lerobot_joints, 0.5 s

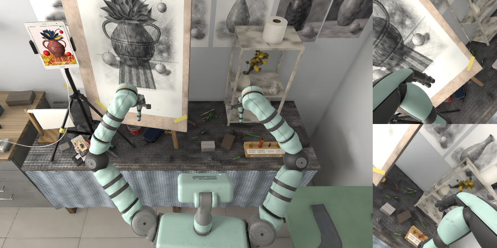R joints 138 57 -72 72 140 -127 92, 502 -142 568, 0 0 -100, 100 0 0, 81, tips 13 -10 103, 18 89 104, 3 90 105. L joints 132 75 -63 76 145 -136 83, 478 292 572, 0 0 -100, -100 0 0, 81, tips 13 10 103, 18 -89 104, 3 -89 105. Torso joints 218. Base. Camera -303 35 1382, 66 5 -75, 7 -100 0
{"right_j1.pos": 138.4, "right_j2.pos": 57.0, "right_j3.pos": -71.8, "right_j4.pos": 71.7, "right_j5.pos": 140.4, "right_j6.pos": -127.4, "right_j7.pos": 91.8, "right_grip.pos": 100, "right_thumb_x.pos": 12.6, "right_thumb_y.pos": -10.3, "right_thumb_z.pos": 103.3, "right_index_x.pos": 17.8, "right_index_y.pos": 89.0, "right_index_z.pos": 104.3, "right_middle_x.pos": 3.4, "right_middle_y.pos": 89.6, "right_middle_z.pos": 105.3, "left_j1.pos": 131.6, "left_j2.pos": 75.3, "left_j3.pos": -63.1, "left_j4.pos": 75.9, "left_j5.pos": 144.6, "left_j6.pos": -136.3, "left_j7.pos": 83.2, "left_grip.pos": 100, "left_thumb_x.pos": 12.7, "left_thumb_y.pos": 10.3, "left_thumb_z.pos": 103.3, "left_index_x.pos": 17.8, "left_index_y.pos": -89.0, "left_index_z.pos": 104.3, "left_middle_x.pos": 3.4, "left_middle_y.pos": -89.5, "left_middle_z.pos": 105.3, "t1.pos": 218.4, "forward.pos": 0.0, "left.pos": 0.0, "turn_left.pos": 0.0}

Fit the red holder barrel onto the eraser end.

{"right_j1.pos": 138.6, "right_j2.pos": 56.9, "right_j3.pos": -71.9, "right_j4.pos": 71.5, "right_j5.pos": 140.6, "right_j6.pos": -127.6, "right_j7.pos": 91.9, "right_grip.pos": 100, "right_thumb_x.pos": 12.6, "right_thumb_y.pos": -10.3, "right_thumb_z.pos": 103.3, "right_index_x.pos": 17.8, "right_index_y.pos": 89.0, "right_index_z.pos": 104.3, "right_middle_x.pos": 3.4, "right_middle_y.pos": 89.6, "right_middle_z.pos": 105.3, "left_j1.pos": 131.4, "left_j2.pos": 75.5, "left_j3.pos": -63.1, "left_j4.pos": 76.2, "left_j5.pos": 144.5, "left_j6.pos": -136.2, "left_j7.pos": 83.2, "left_grip.pos": 100, "left_thumb_x.pos": 12.7, "left_thumb_y.pos": 10.3, "left_thumb_z.pos": 103.3, "left_index_x.pos": 17.8, "left_index_y.pos": -89.0, "left_index_z.pos": 104.3, "left_middle_x.pos": 3.4, "left_middle_y.pos": -89.5, "left_middle_z.pos": 105.3, "t1.pos": 218.4, "forward.pos": 0.0, "left.pos": 0.0, "turn_left.pos": -9.9}
